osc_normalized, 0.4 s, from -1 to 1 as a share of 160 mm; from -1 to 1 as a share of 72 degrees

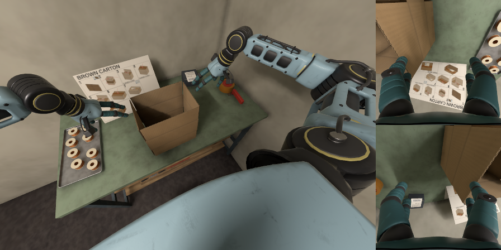R 512 -344 291, 31 24 -92, -6 97 24, 112, tips 19 -66 131, 19 66 131, -19 66 131, -19 -66 131. L 517 106 291, 29 -25 -92, 9 97 -23, 112, tips 19 66 131, 19 -66 131, -19 -66 131, -19 66 131. Base. Head -28 57. Camera 115 -33 694, 48 -25 -84, -46 -89 0

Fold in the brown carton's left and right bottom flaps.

[0.004, 0.168, -0.182, 0.000, 0.000, 0.000, -1.00, 0.000, 0.000, 0.000, 0.000, 0.000, 0.000, 0.000, 0.000, 0.000, 0.000, 0.000, 0.000, 0.007, -0.159, -0.175, -0.002, -0.003, 0.000, -1.00, 0.000, 0.000, 0.000, 0.000, 0.000, 0.000, 0.000, 0.000, 0.000, 0.000, 0.000, 0.000, 0.000, 0.000, 0.000, 0.000, 0.000]
